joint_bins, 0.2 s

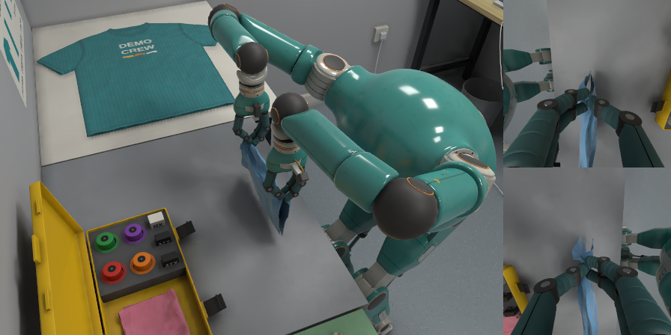R joints 129 85 -64 133 -61 97 90, 361 -193 932, 1 0 -100, -99 16 -1, 0, tips 0 -6 145, 12 5 146, -12 5 146. L joints 147 51 -83 113 -62 86 84, 389 12 931, 0 0 -100, 99 -15 0, 0, tips 0 7 145, 12 -4 147, -12 -5 146. Torso joints 309. Base. Camera 789 584 1689, -35 -63 -70, -88 48 0

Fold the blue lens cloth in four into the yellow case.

133 107 126 126 126 125 147 0 128 128 128 128 128 128 128 128 128 128 146 126 143 130 127 124 0 128 128 128 128 128 128 128 128 128 129 128 128 128
